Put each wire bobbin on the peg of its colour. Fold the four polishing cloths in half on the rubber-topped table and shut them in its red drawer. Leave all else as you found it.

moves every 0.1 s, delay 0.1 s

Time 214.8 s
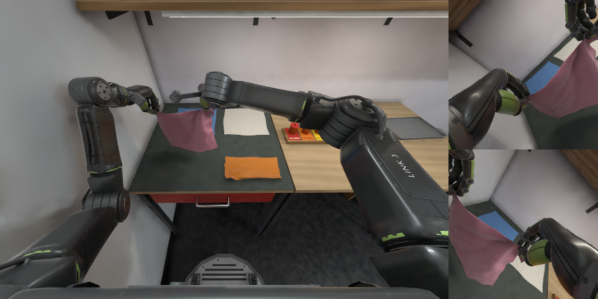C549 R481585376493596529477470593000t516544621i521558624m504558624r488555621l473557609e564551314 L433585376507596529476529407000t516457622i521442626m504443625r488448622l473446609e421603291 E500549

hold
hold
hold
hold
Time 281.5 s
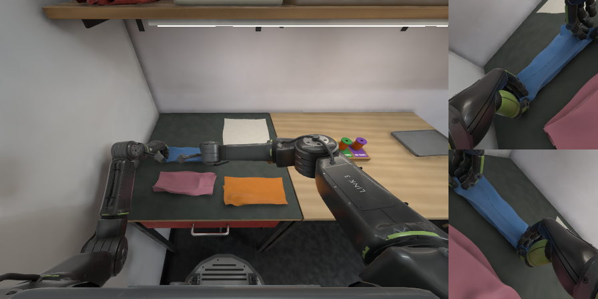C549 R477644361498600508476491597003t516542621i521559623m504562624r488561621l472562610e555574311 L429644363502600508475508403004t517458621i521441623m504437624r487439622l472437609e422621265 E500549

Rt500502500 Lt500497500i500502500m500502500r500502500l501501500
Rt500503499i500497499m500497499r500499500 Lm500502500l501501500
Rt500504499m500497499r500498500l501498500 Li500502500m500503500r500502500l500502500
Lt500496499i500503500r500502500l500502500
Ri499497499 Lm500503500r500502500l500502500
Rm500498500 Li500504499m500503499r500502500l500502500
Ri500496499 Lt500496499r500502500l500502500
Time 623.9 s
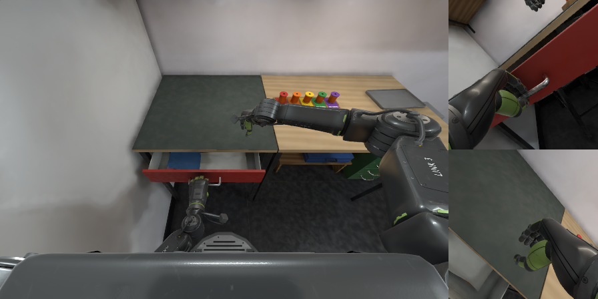C554 R522630369500600500476500597029t515525624i521569625m504569625r487570622l472572609e592563305 L477670323500584554499554416000t516459622i522446624m504446623r488443621l473442609e428625219 E500554

B504500500
B506500500
B507500500
B508500500
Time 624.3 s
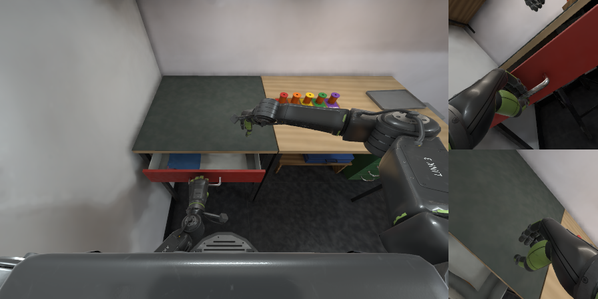C554 R522630370500600500476500597029t515525624i521569625m504569625r487570622l472572609e591563305 L477670324500584554499554416000t516459622i522446624m504446623r488443621l473442609e428625219 E500554

B509499500
B510499500
B510500500
B510500500
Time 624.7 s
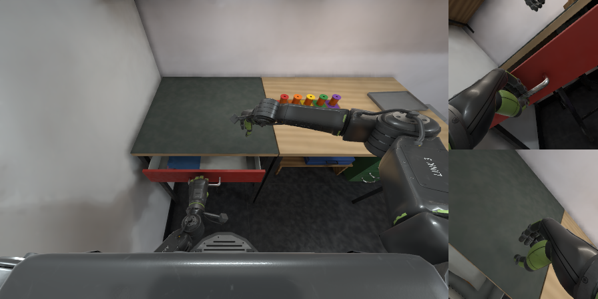C554 R522630369500600500476500597029t515525624i521569625m504569625r487570622l472572609e591563304 L477670324500584554499554416000t516459622i522446624m504446623r488443621l473442609e428625219 E500554

B510500500
B509500500
B509500500
B508500501
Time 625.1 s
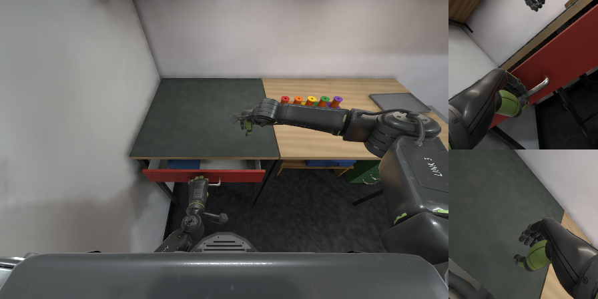C554 R522630369500600500476500597029t515525624i521569625m504569625r487570622l472572609e592563304 L477670323500584554499554416000t516459622i522446624m504446623r488443621l473442609e428625218 E500554

B507500501
B506500500
B505500500
B503500500
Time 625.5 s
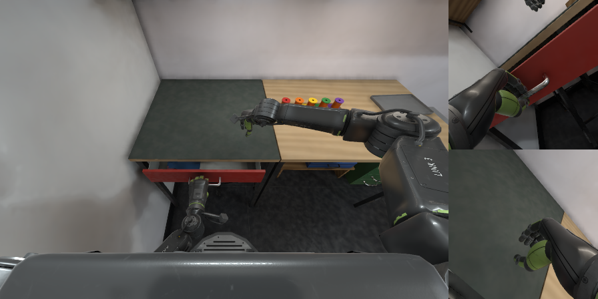C554 R522630369500600500476500597029t515525624i521569625m504569625r487570622l472572609e592563304 L477670323500584554499554416000t516459622i522446624m504446623r488443621l473442609e428625219 E500554

hold
Lm500501500 B502500500
B504500500
B505500500
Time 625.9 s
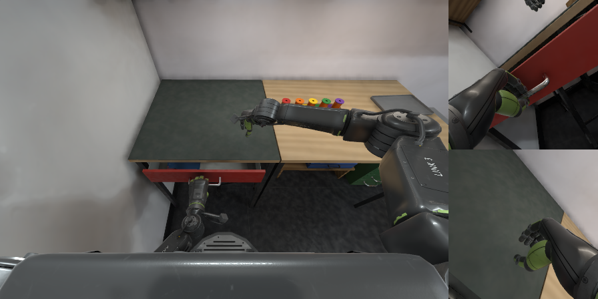C554 R522630369500600500476500597029t515525624i521569625m504569625r487570622l472572609e592563305 L477670324500584554499554416000t516459622i522446624m504445624r488443621l473442609e428625219 E500554

B505500500
hold
hold
Ll501503499
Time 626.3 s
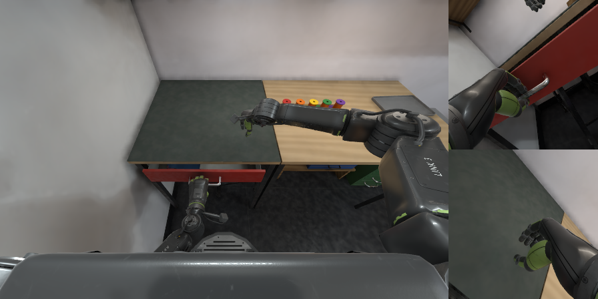C554 R522630369500600499476501597029t515525624i521569625m504569625r487570622l472572609e592563304 L477670323500584554499554416000t516459622i522446624m504445624r488443621l473442609e428625218 E500554

Li498511495
Lm501502499
Ll500502500
hold
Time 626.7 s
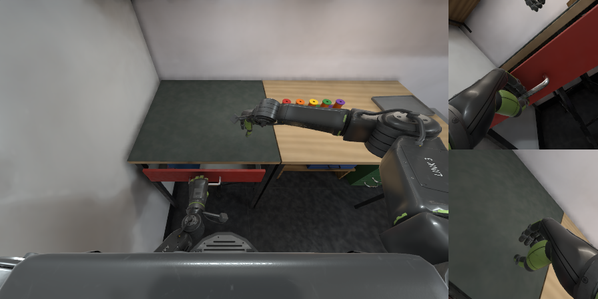C554 R522630369500600500476500597029t515525624i521569625m504569625r487570622l472572609e592563305 L477670324500584555499555416000t516459622i520446624m504445624r488443622l473442609e428625219 E500554

hold
L500499500500500500500l501503499
hold
L500498502
L500498504
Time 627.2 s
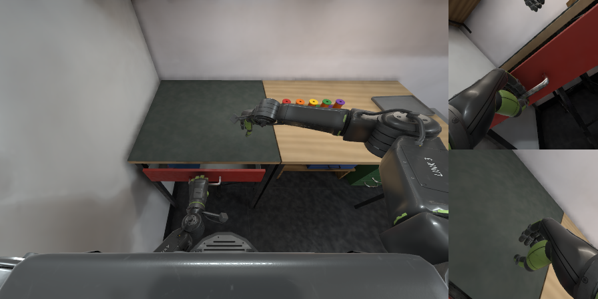C554 R522630369500600500476500597029t515525624i521569625m504569625r487570622l472572609e592563305 L477670324500584555498555416000t515458622i520446624m505446624r488443622l473442609e428625220 E500554

L500498506
L500498507
L500498508
L500498507
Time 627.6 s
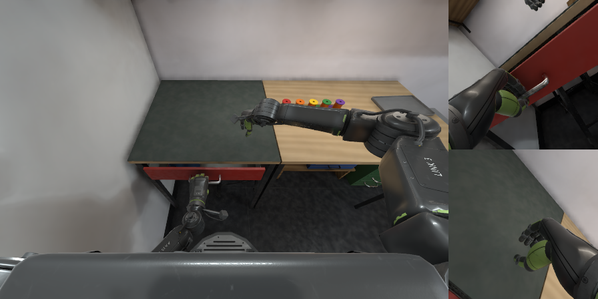C554 R522630369500600500476500597029t515525624i521569625m504569625r487570622l472572609e592563305 L477670327500584555498555416000t515458622i520446624m505446624r488443621l473442609e428626222 E500554

L500498507
L500498507
L500498507500499499500
L500498506
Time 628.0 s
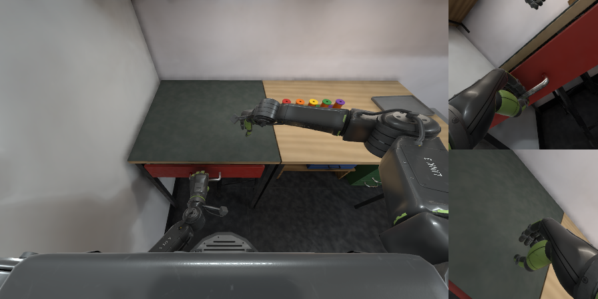C554 R522630369500600500476500597029t515525624i521569625m504569625r487570622l472572609e592563305 L477670330500584555498555416000t515458622i520446624m505446624r488443621l473442609e429626224 E500554

L500498504
L500498503l500503499
L500498503
L500498502
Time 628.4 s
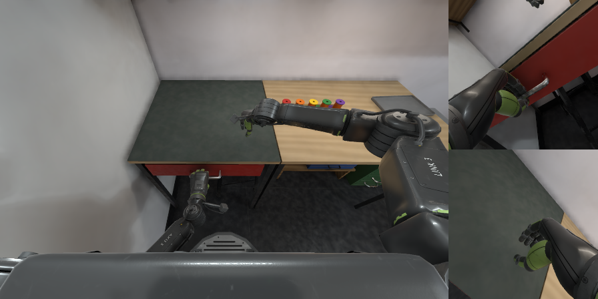C554 R522630369500600500476500597029t515525624i521569625m504569625r487570622l472572609e592563305 L477670332500584555499555416000t515458622i520446624m505446624r488443621l473442609e430627226 E500554

L500498502
L500498502
hold
Ll501503499
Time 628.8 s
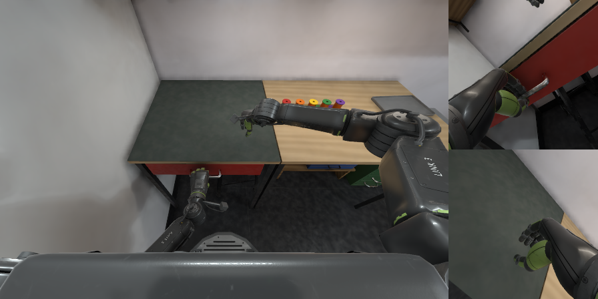C554 R522630369500600500476500597029t515525624i521569625m504569625r487570622l472572609e592563305 L477670334500584555499555416000t515458622i520446624m505446624r488443621l472442609e430627227 E500554

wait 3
Ll501502500
L500498500
hold
L500498501l501503499
L500498501
L500498501
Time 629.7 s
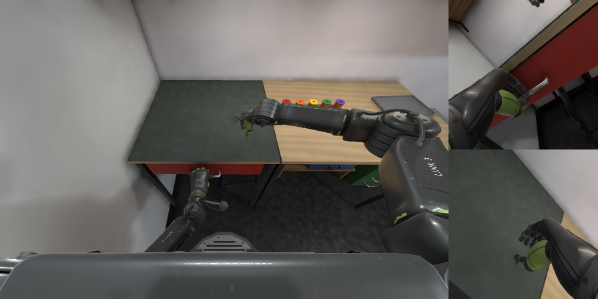C554 R522630369500600500476500597029t515525624i521569625m504569625r487570622l472572609e592563305 L477670334500584555499555416000t515458622i520446624m505446624r488443621l473441609e430627228 E500554

hold
L500498500i501510496
L500498500
Lm499501499
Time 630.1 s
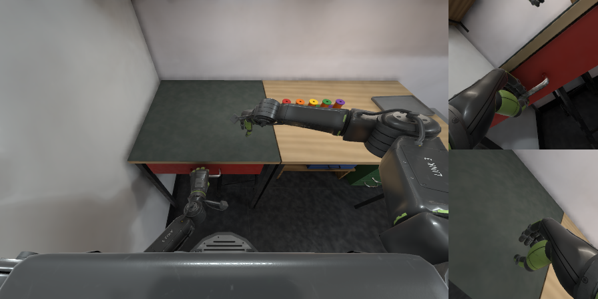C554 R522630369500600500476500597029t515525624i521569625m504569625r487570622l472572609e592563305 L477670335500584555499555416000t515458622i521446624m505446624r488443621l473441609e430627228 E500554

Li499509496
hold
hold
Lt504473486i499511496m500502500
hold
L500498500
hold
L500498501l500503499
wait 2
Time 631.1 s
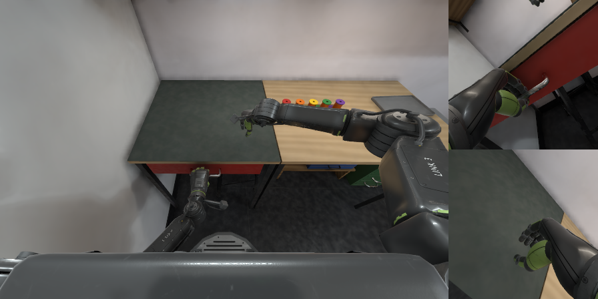C554 R522630369500600500476500597029t515525624i521569625m504569625r487570622l472572609e592563305 L477670335500584555499555416000t516458622i522446624m504447624r488443621l473441609e430627228 E500554

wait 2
Lr500502500
Lt503479491i499508497r500501500l500502500
L500497500t501493498i500503499l500501500
L500497499t500501500i500499500m500499500r500499500l500499500
L500497498t500503500i500497500m500496500r500496500l500497500
Lt500499499i500499500m500499500r500499500l500499500
L500499497t500499499i500498500m500498500r500498500l500498500
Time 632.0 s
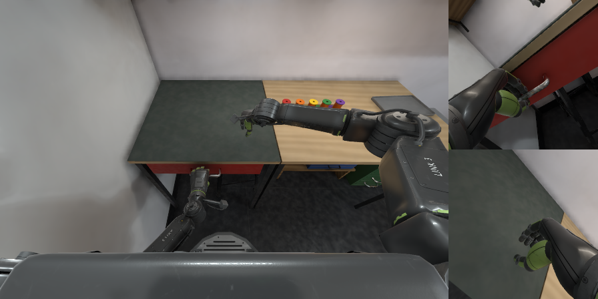C554 R522630369500600500476500597029t515525624i521569625m504569625r487570622l472572609e592563305 L477669335500584555499555416002t515462623i522445625m504446624r487443622l473440609e430627228 E500554

Lt500504499i500494500m500493500r500495500l500495500
Lt500507500i500492500m500492500r500494500
Lt500509502i499493501m500493501
L499500498t500505502l499498500
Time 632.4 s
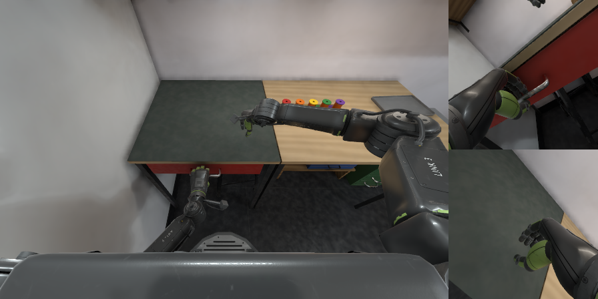C554 R522630369500600500476500597029t515525624i521569625m504569625r487570622l472572609e591563305 L477669335501584555499555416011t515465622i522440624m504439624r487438622l473435609e430627228 E500554

Lt500504502i499497501m500497501r500497500l499497501
Lt500501500i500498500r500498500
L500499498t500503500i500497500m500497500r500497500l500497500
Lr500498500
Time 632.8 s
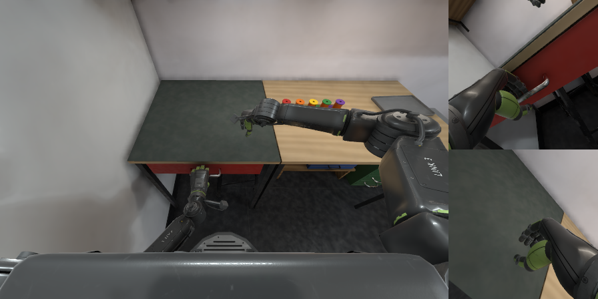C554 R522630369500600500476500597029t515525624i521569625m504569625r487570622l472572609e592563305 L477669335500584555499555416022t515472624i521435626m504434625r487434622l472432610e430627228 E500554

hold
Ll500499500
Lt500502500i500498500m501498500r500498500l500498500
L499498498
L499496497m500498500
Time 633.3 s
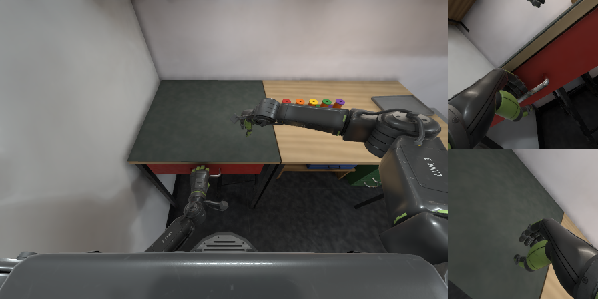C554 R522630369500600500476500597029t515525624i521569625m504569625r487570622l472572609e591563305 L477669334500584555499555416028t515475624i521432626m504432625r487431622l473429609e430627227 E500554

L500494496
L500491494
L500489493
L500489493
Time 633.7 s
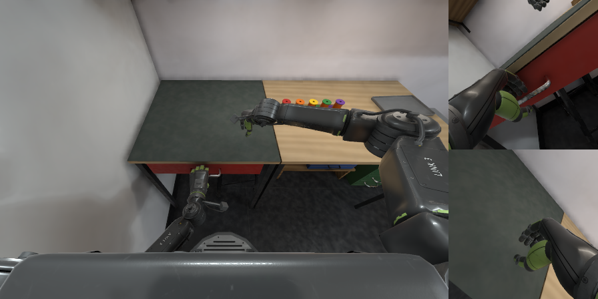C554 R522630369500600500476500597029t515525624i521569625m504569625r487570622l472572609e591563305 L477666332500584554499554416030t515475624i521431626m504430625r487430622l473429609e429627226 E500554

L500488493
L500488493t500501500i500499500m500499500r500499500l500498500
L499487492
L498486492t500502500i500498500m500498500r500498500l500498500e491498497
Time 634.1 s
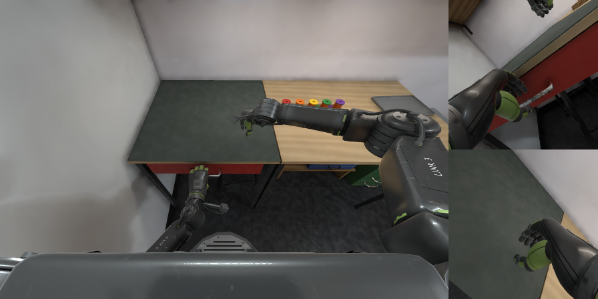C554 R522630369500600500476500597029t515525624i521569625m504569625r487570622l472572609e591563305 L477661329500584555499555416031t515476624i521430626m504430625r487430622l473428609e428626223 E500554

L498485491499501500500e490497498
L498485491t500502500i500498500m500498500r500498500l500498500e492497497
L498485492499501500500
L497484493498501500500t500503500i500497500m500498500r500497500l500497500
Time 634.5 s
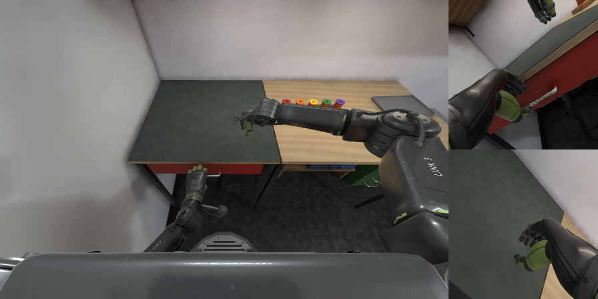C554 R522630369500600500476500597029t515525624i521569625m504569625r487570622l472572609e592563305 L476655326501584554498554416034t514478624i521428626m504428625r487428622l473426609e424625221 E500554

L496482495498501500500
L495481497498502500500t501504500i500497500m500497500r500497500l500497500
L495479498497503500500
L494479498496503500500t500504500i500497500m500496500r500497500l500497500
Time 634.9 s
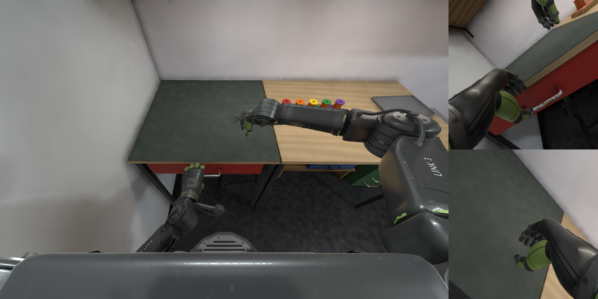C554 R522630369500600500476500597029t515525624i521569625m504569625r487570622l472572609e591563305 L475647324502586551496551414040t515481624i521425626m504425625r487425622l473423609e420624222 E500554

L494479499496503500500
L494480499497503500500t500504500i500496500m500497500r500496500l500496500
L495481498497503501500
L496483498497503501500
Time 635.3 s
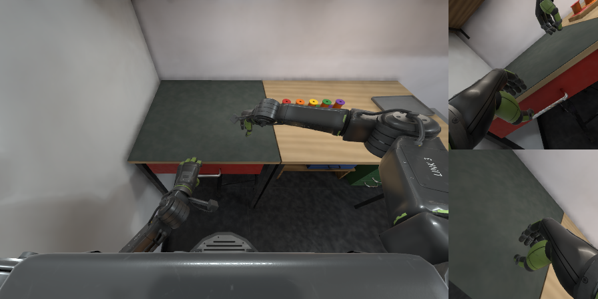C554 R522630369500600500476500597029t515525624i521569625m504569625r487570622l472572609e592563305 L472639323504589546492546411048t515485624i521422626m504422625r487421622l473419609e414622226 E500554

L497488499
L498493499499501500500
hold
hold
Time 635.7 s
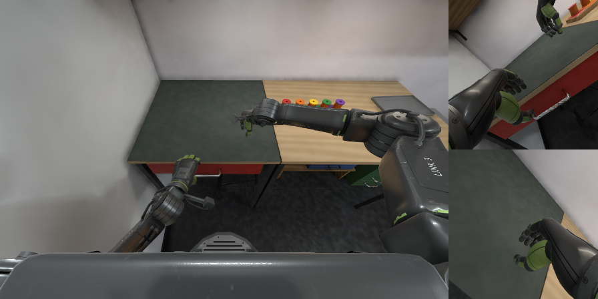C554 R522630369500600500476500597029t515525624i521569625m504569625r487570622l472572609e592563305 L471635323505590543489543410050t515486624i521421626m504421625r487420622l473418609e411621229 E500554

hold
hold
hold
L500499500
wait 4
R500498498t500497500i500503500m500503500r500503500l500502500 Lt500501500i500499500m500499500r500499500
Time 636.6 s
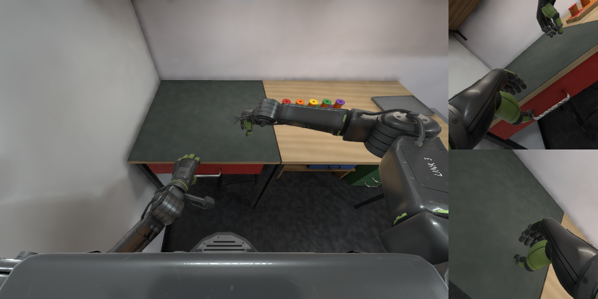C554 R522630369500600500476500597029t515525624i521569625m504569625r487570622l472572609e592563305 L471635323505590543489543410050t515486624i521421626m504421625r487420622l473418609e411621230 E500554

R500497497 L501498499
R501497496501500500500t500495500i500505500m500505500r500505500l500504500 Lm500498500r500498500l500499500
R501496495r500503500 L501497500t500501500i500499500r500499500
R501496494t500495500i500504500m500505500r500504500l500505500 Lt500502500i500498500m500498500r500498500l500498500
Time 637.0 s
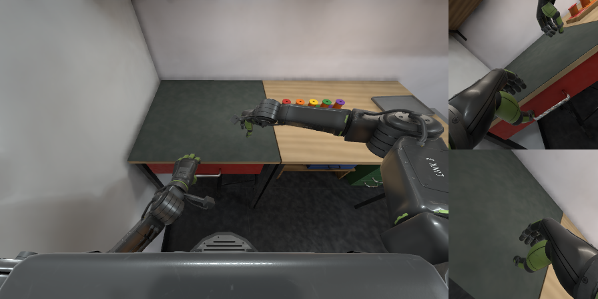C554 R523629368500600500476500597037t515521624i521573625m504573625r487574622l472575609e592563305 L471634323505590543489543410052t515487624i521420626m504420625r487419622l473417609e412621230 E500554

R501496495501500500500m500503500r500503500 L500497500r500499500
R500497495t500495500i500504500m500505500r500505500l500505500 L500497500t500502500i500498500m500498500r500498500l500498500
R500497495m500503500 L500497499
R501496495t500495500i499505500m500505500r500505500l500505500 L501497499t500502500i500499500l500499500
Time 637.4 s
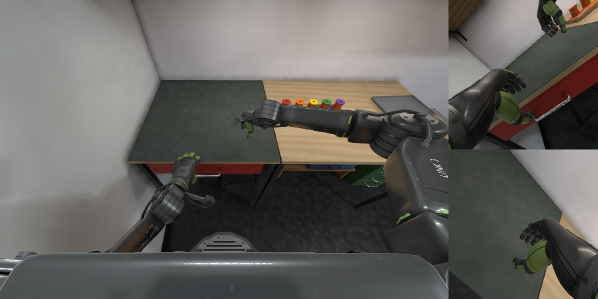C554 R523628366500600501476499597046t515516624i522577625m504578625r487578622l472580609e594563304 L472633324505590543489543410056t515488624i521418626m503418625r487417622l473415609e412622231 E500554

R500495495501500501500
R500496495t500495500i500505500m500504500r500505500l501505500 L501497500t500502500i500498500m501498500r500498500l500499500
R501497495m500503500l501502500
R501497495501500500500l500502500 L500497500
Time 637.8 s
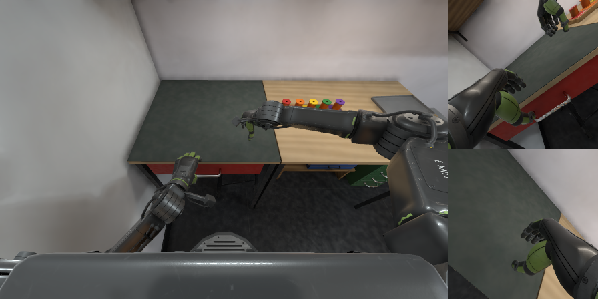C554 R523627365499600502476498597055t515512624i521582625m504582625r487583622l472585609e595562303 L472633324505590543489543410058t515490624i521417626m504417625r487416622l473414609e412622231 E500554

R500497497
hold
L500499499
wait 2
B497500500
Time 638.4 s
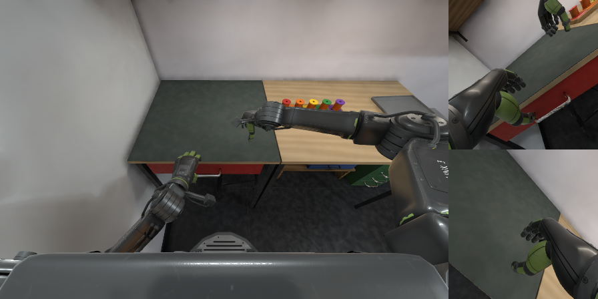C554 R523626364499600503476497597059t515510624i521584625m504584625r487585622l472587609e596562302 L472632324505590543489543410060t515491624i521416626m504416625r487415622l473414609e412622231 E500554

B486500500
R500498497 B471500500
B458500500
B449500500
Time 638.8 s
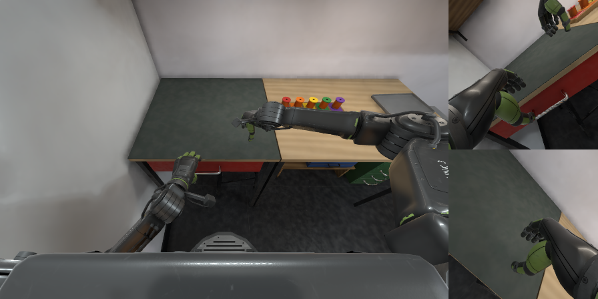C555 R523627362499600502476498597059t515510624i521584625m504584625r487585622l472587609e596562299 L472633322505590542489543410060t515491624i521416626m504416625r487415622l473414609e412622228 E500554

B443500500
B443500500
B447500500
B456500500
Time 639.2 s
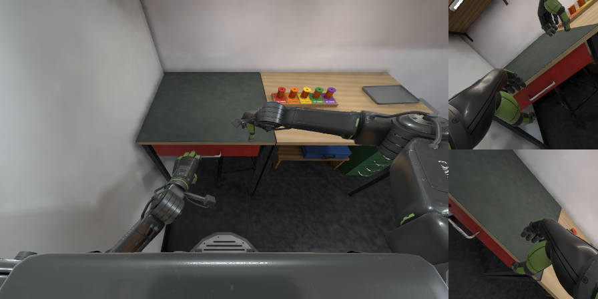C554 R523625364499600503476496597059t515510624i521584625m504584625r487585622l472587609e596562303 L472632324505590543489543411060t515491624i521416626m504416625r487415622l473414609e412622232 E500554

B468500500
B482500500
hold
hold
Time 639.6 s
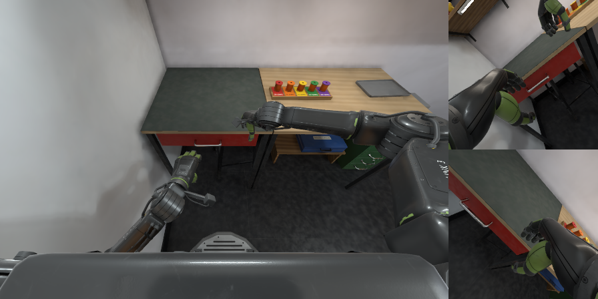C554 R523625365499600504476496597059t515510624i521584625m504584625r487585622l472587609e596562304 L472632325505590543489544411060t515491624i521416626m504416625r487415622l473414609e412622233 E500554

hold
hold
hold
hold
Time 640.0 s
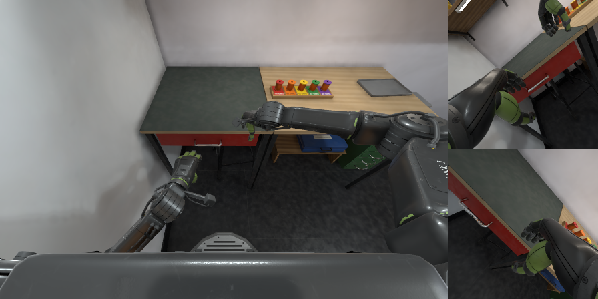C554 R523626363499600503476497597059t515510624i521584625m504584625r487585622l472587609e596562301 L472632324505590543489543410060t515491624i521416626m504416625r487415622l473414609e412622231 E500554

hold
hold
hold
hold
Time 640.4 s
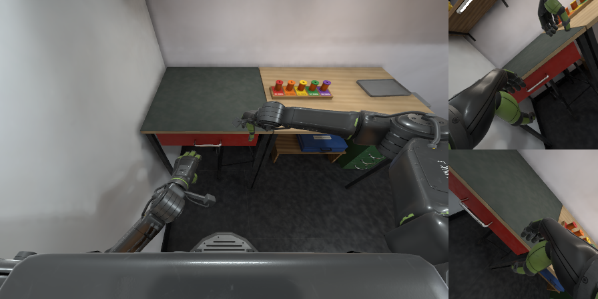C554 R523626364499600503476497597059t515510624i521584625m504584625r487585622l472587609e596562303 L472632324505590543489543410060t515491624i521416626m504416625r487415622l473414609e412622232 E500554

hold
hold
hold
hold
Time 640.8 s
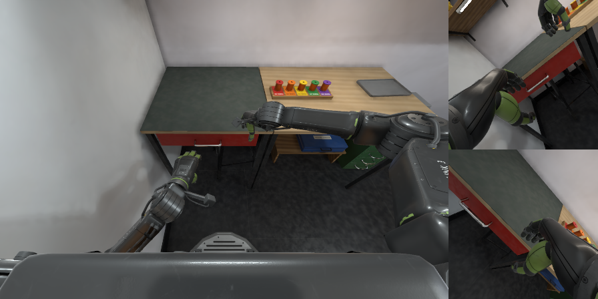C554 R523626364499600503476497597059t515510624i521584625m504584625r487585622l472587609e596562302 L472632324505590543489543410060t515491624i521416626m504416625r487415622l473414609e412622231 E500554

hold
hold
hold
hold
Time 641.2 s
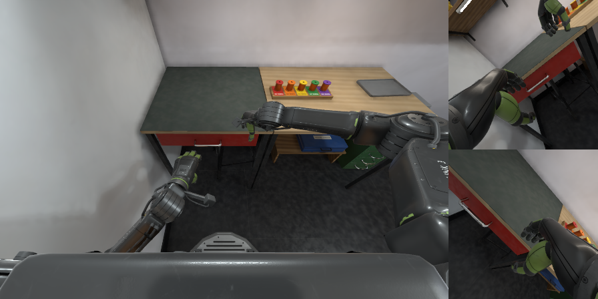C554 R523626364499600503476497597059t515510624i521584625m504584625r487585622l472587609e596562302 L472632324505590543489543410060t515491624i521416626m504416625r487415622l473414609e412622231 E500554

hold
hold
hold
hold
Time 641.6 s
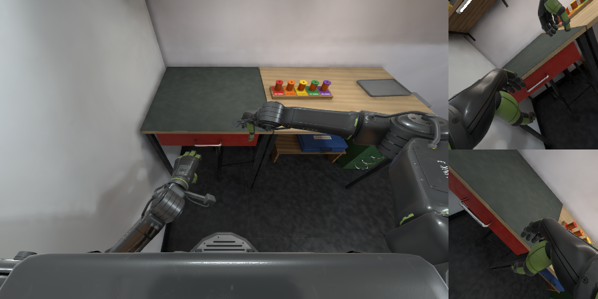C554 R523626364499600503476497597059t515510624i521584625m504584625r487585622l472587609e596562302 L472632324505590543489543410060t515491624i521416626m504416625r487415622l473414609e412622231 E500554

done
